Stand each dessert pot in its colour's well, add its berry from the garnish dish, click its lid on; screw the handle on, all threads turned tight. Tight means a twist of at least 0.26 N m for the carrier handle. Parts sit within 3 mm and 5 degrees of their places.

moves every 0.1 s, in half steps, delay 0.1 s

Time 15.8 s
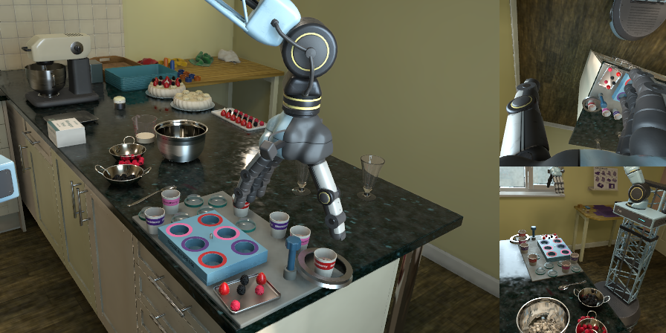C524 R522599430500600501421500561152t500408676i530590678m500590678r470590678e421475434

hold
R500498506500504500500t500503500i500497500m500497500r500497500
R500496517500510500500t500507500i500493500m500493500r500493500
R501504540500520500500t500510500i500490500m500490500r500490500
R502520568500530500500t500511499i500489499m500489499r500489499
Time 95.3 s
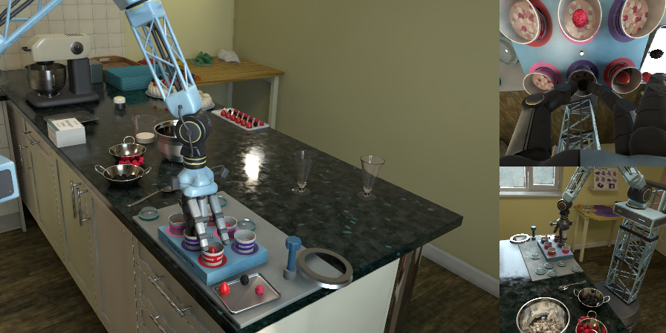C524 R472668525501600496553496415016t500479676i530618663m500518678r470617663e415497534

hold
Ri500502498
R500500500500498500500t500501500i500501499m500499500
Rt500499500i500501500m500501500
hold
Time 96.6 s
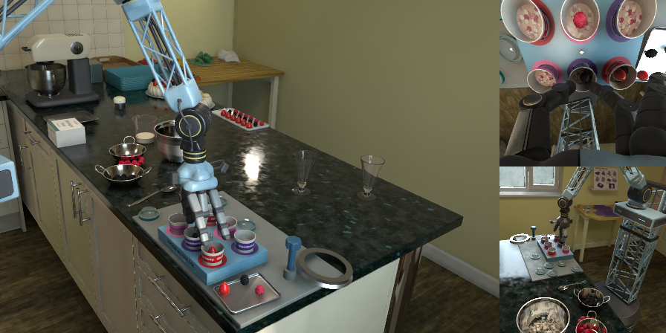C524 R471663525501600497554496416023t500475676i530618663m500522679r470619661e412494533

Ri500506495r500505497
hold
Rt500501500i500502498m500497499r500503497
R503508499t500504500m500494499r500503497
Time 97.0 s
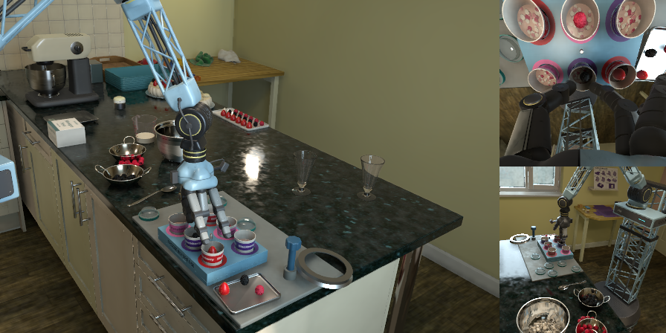C524 R471663525501600497554496416022t500476676i530624658m500521678r470622660e412494533

R505516498t500504500e508512507
R506520496t500504500m500495500
R504518495t500504500m500496500
R503512497t500504500m500496500
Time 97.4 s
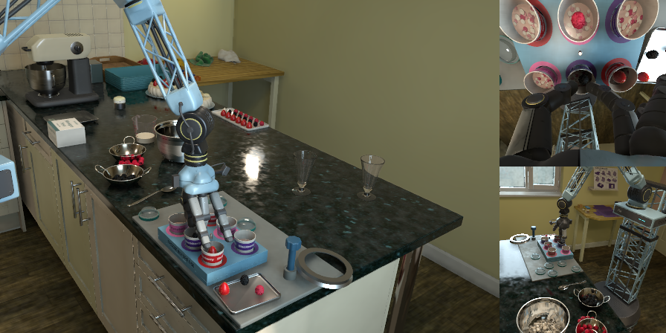C524 R472667524501600496554496416011t500480676i530625657m500515678r470621660e414497534

R501504498t500504500m500495500
Rt500504500m500496500
Rt500504500m500495500
Rt500504500m500495500
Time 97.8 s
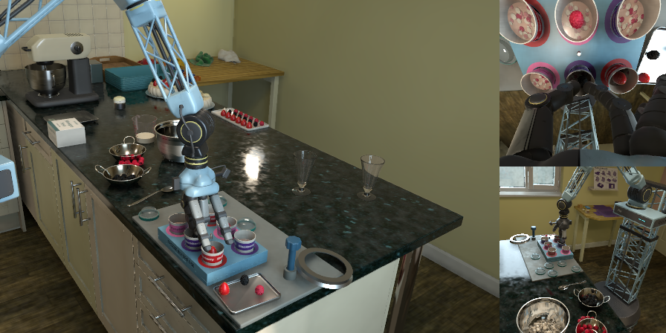C524 R473667524501600497554496416002t500485676i530625657m500510678r470621660e415497534

Rt500504500
R500504500t500504500m500498500
R498508499t500505500
R499510497t500501500i500498502m500496499r500503497
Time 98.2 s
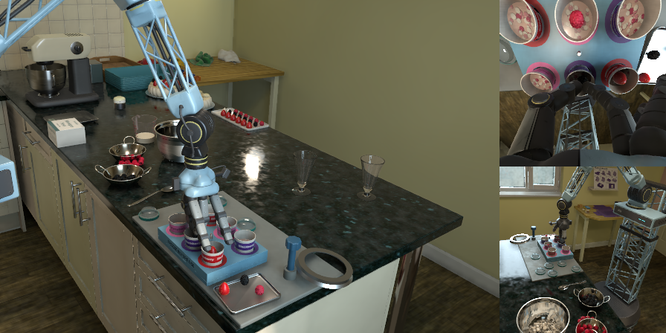C524 R472668524501600497554496416000t500488676i530625657m500508679r470621660e415498534

R500508500t500501499i500496503r500501499
R497504501i500496504
R497504503r500501499
R495504502i500497503
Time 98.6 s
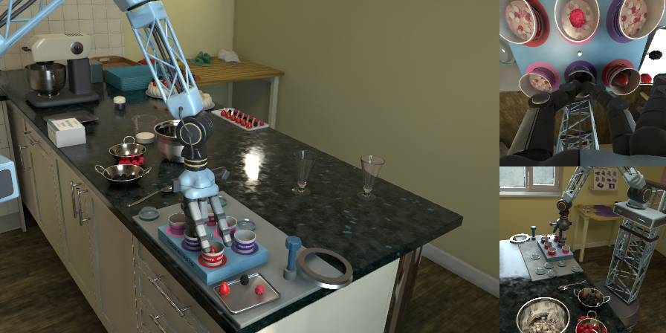C524 R472669525501600497554497416000t500487676i530621660m500508679r470619662e416498534

R497502503i500498501
Ri500500499r500502498
R499500502
R498494499
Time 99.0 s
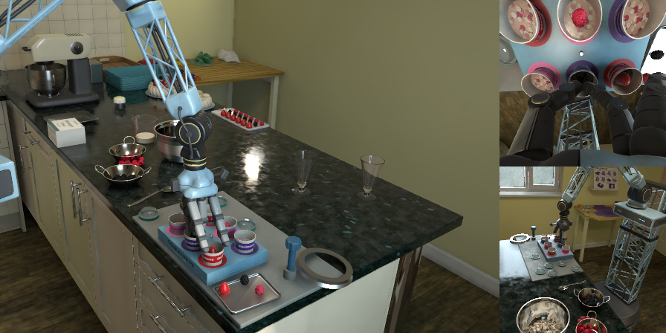C524 R472669525501600497554497416000t500487676i530616665m500508679r470617664e415498534

R498486499
R500472500i500505496
R502462501
R502472501
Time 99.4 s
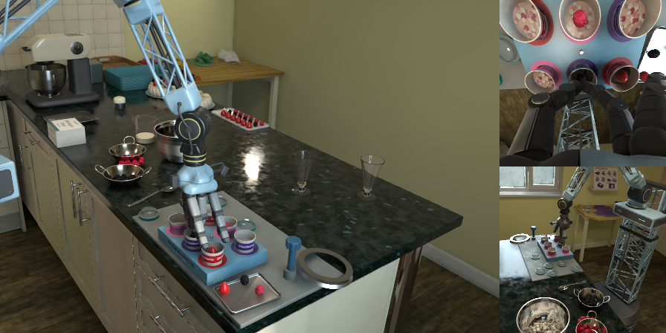C524 R472664525501600497554497416000t500487676i530617664m500507679r470616664e412495534

hold
R502500501
hold
hold
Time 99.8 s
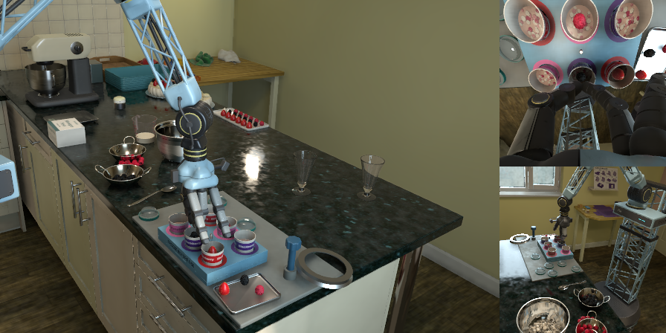C524 R472663525501600497554496416000t500487676i530618663m500507679r470616664e411494534

R497508501
R499518504
R499526504
R499524502
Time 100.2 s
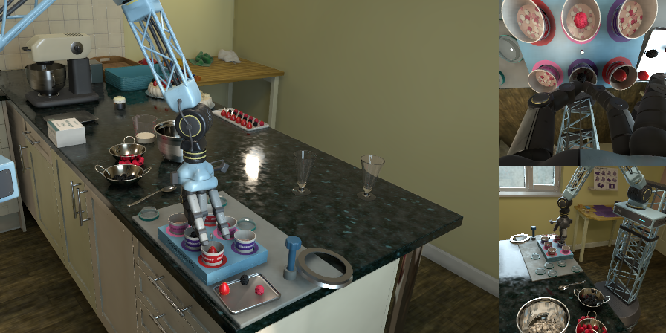C524 R472666526501600496554496416000t500487676i530618663m500507679r470616664e413496535

R497514501
hold
R500500500
hold
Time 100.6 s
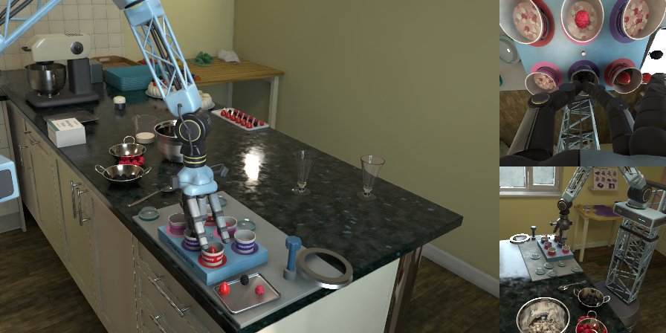C524 R471667526501600497554496416000t500487676i530618663m500507679r470616664e414497535

hold
hold
R499504497
R499510497
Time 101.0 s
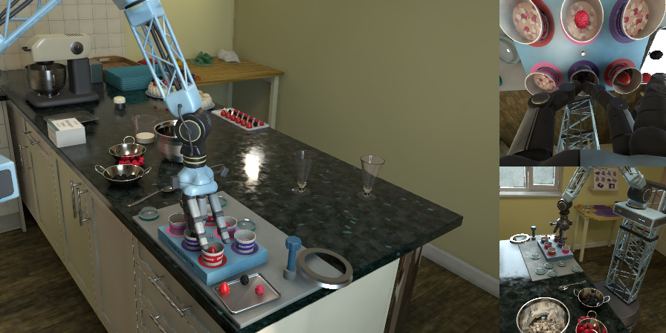C524 R471668526501600497554496416000t500487676i530618663m500507679r470616664e414497535

R501510498
R500508500
R501506498
R501504496
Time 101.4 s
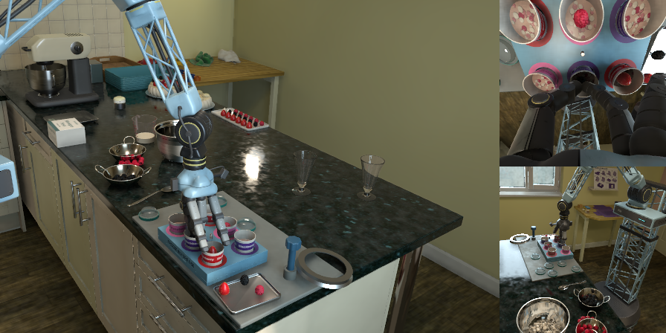C524 R471669526501600497554497416000t500487676i530618663m500507679r470616664e415498535

R504504495
hold
R501502498
R501500498
R501494498
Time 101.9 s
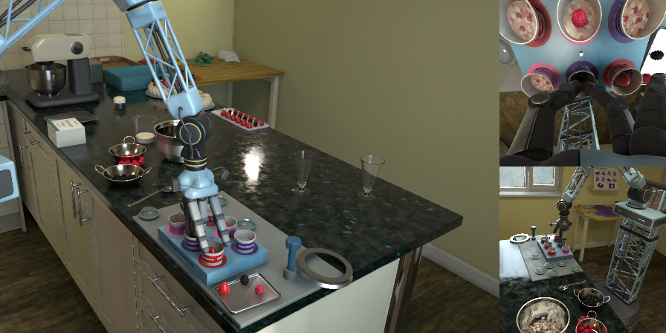C524 R472669525501600497554497416000t500487676i530618663m500507679r470616664e415498534

R501486498
R499472502
R499462502
R499470502
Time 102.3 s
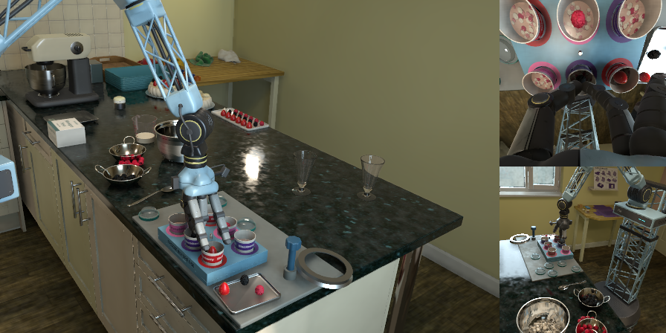C524 R472665525501600497554497416000t500487676i530618663m500507679r470616664e412495534

hold
hold
hold
R509490493500506500500i500503498r500505496
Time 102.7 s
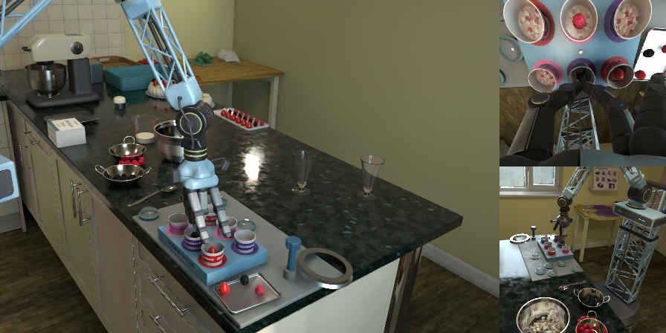C524 R472663525501600497554496416000t500487676i530618663m500507679r470616664e411494534

R521482482500512500500t500498500i500504497m500502499
R545486463500522500500t500492500i500504496m500510499r500508493
R566496445498528499500t500488500i500504496m500515499r500505496
R579508432498532499500i500504496m500514500r500504496
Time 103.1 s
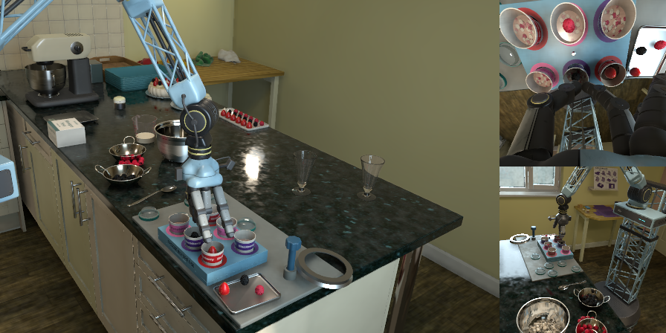C524 R478660520501600496544496410005t500484676i530620661m500512678r470621660e415495532

R581516431500532500500i500505496r500503497
R579524432500532500500
R579530432501532498500i500505496
R573540436499530497500i500502498
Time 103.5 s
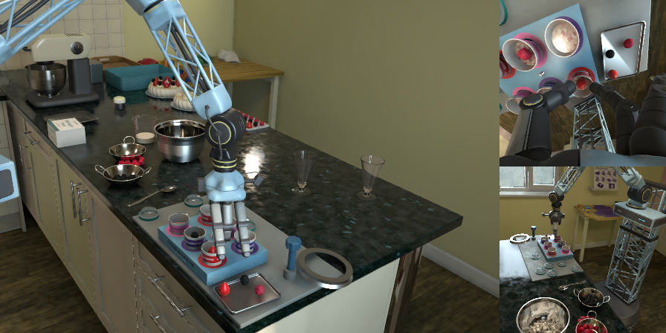C524 R495664506500600496523496403024t500475676i530624658m500523678r470624657e427505528

R563548446499528497500e556564490
R545548463498520499500e544558496
R524540479500514500500i500502498e528540497
R509522493
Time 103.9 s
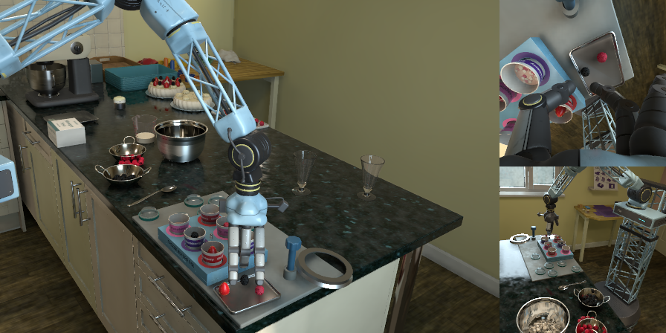C524 R506673496499600495505495400025t500475676i530623659m500523678r470624657e437517527

hold
hold
hold
R500510500
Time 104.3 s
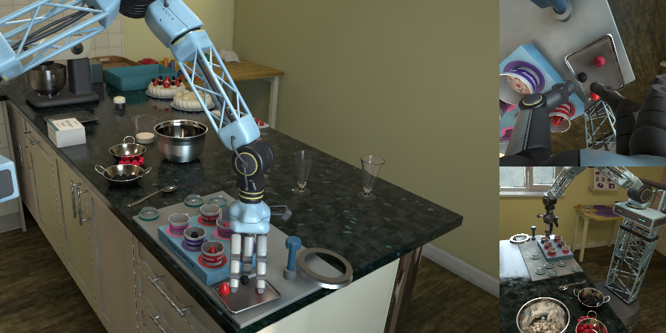C524 R507675495499600496503496400025t500475676i530623659m500523678r470624657e437517527

R500522500
R500532500
R500534500
R498528499
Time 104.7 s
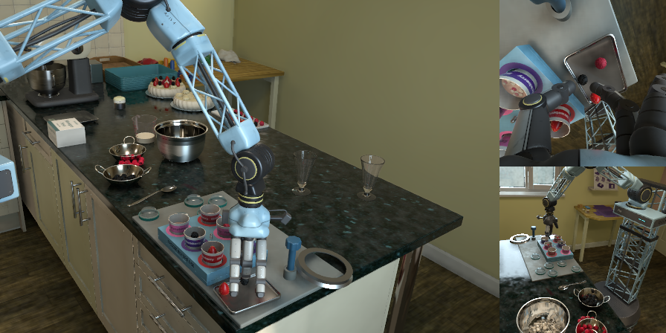C524 R507680495499600495503495400025t500475676i530623659m500523678r470624657e440521527

R498520499
hold
R500504500
hold
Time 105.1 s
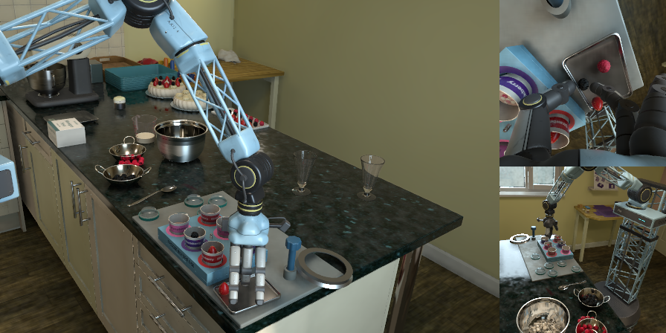C524 R507683495499600496504496400025t500475676i530623659m500523678r470624657e441523526

hold
Rt500502500i500502498m500499500
Rt500505500m500495500
hold
Rt500505500m500495500
Rt500505500m500495500
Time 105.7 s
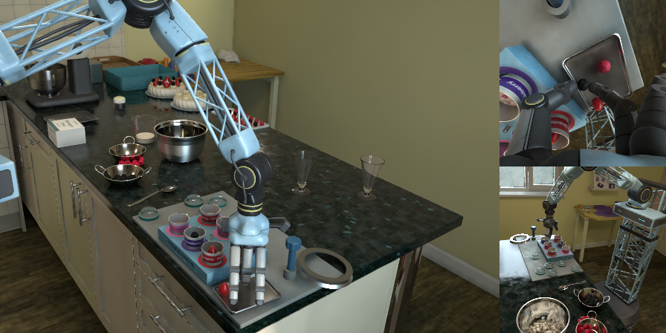C524 R507683495499600496503496400015t500480676i530622660m500519678r470624657e441523526

Rt500501500m500499500
R500496500i500501499m500498499r500498502
R500480500r500496504
R499460502t500502499i500499500m500496499r500495504
R498436518501492498500t500503499
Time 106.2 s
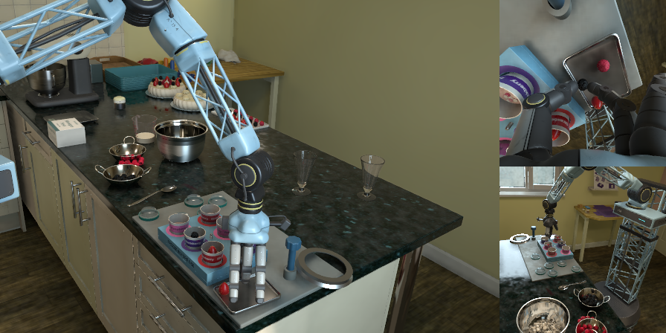C524 R507679495499600496503496400015t500480676i530620661m500518678r470621660e439520526

R498422542500482500500r500499501
R497424571500472500500i500503497m500497499r500498501
R497438588500468500500
R498454597500464500500r500498501
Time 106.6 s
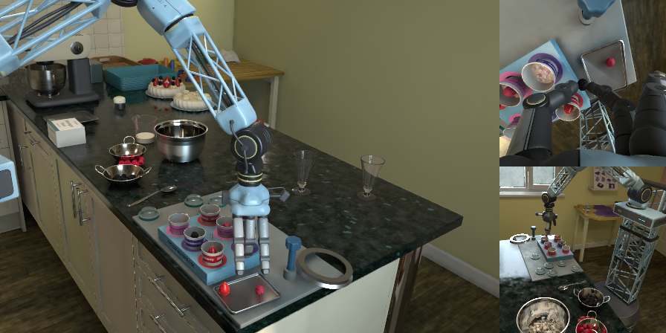C524 R506665508501600496520496402015t500480676i530615665m500518678r470618663e430510530

R497468594499466502500
R498486573499472502500
R499500546502480501500
R499504521502490501500r500500501
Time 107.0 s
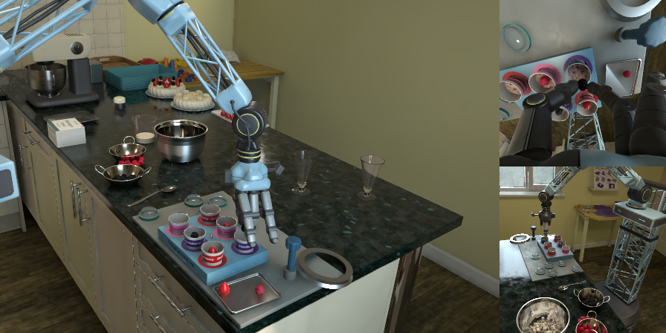C524 R506661523501600496540496408014t500480676i530615665m500518678r470618662e424508535

hold
hold
Rr500501499
R501502498
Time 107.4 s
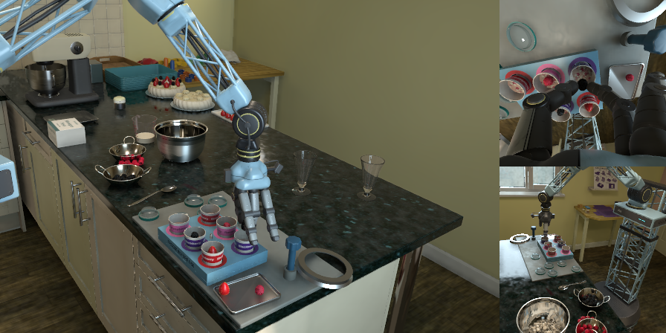C524 R506661524501600496541496409014t500480676i530615665m500518678r470618663e424508535

R501512498
R502522501
R501526503
R502524501
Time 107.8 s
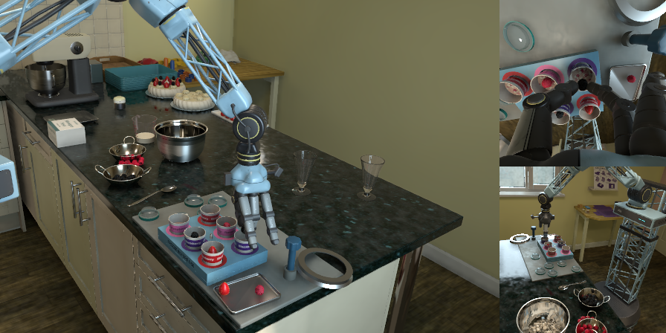C524 R506665524501600496541496409014t500480676i530615665m500518678r470617664e426511535

R500518500e504514508
R500512500
hold
hold
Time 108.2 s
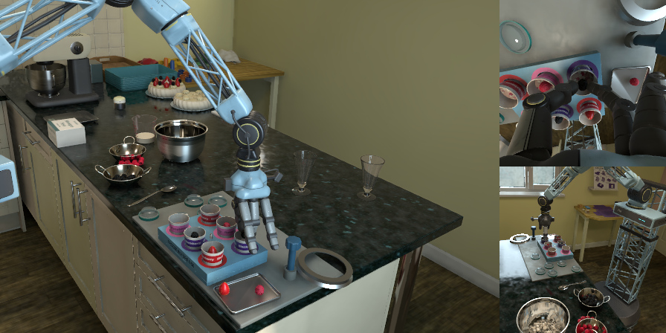C524 R506668524501600496541496409014t500480676i530615665m500518678r470617664e427513536

hold
hold
R500500500500498500500i500505496m500498499
Rt500501500i500502499m500499500r500501499
R500500500500498500500t500499500i500501500m500501500r500501500
